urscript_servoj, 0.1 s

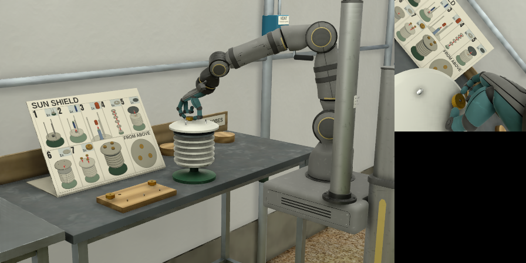R joints -18 3 12 109 -28 36 44, 467 196 1024, 1 0 -100, 100 8 1, 19, tips 13 17 90, 14 62 92, 6 37 62. Torso joints 516. Base. Camera -687 1350 1355, 68 -70 -22, -72 -70 0
servoj([-0.3227, 0.0489, 0.2108, 1.9106, -0.4920, 0.6330, 0.7673])
rq_move(194)
set_thumb([0.013, 0.017, 0.090])
set_index([0.014, 0.062, 0.092])
set_middle([0.006, 0.037, 0.062])
set_torso([0.516])
set_base([0.000, 0.000, 0.0000])

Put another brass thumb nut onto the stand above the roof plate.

servoj([-0.3191, 0.0441, 0.2108, 1.8993, -0.4692, 0.6438, 0.7408])
set_middle([0.006, 0.036, 0.062])
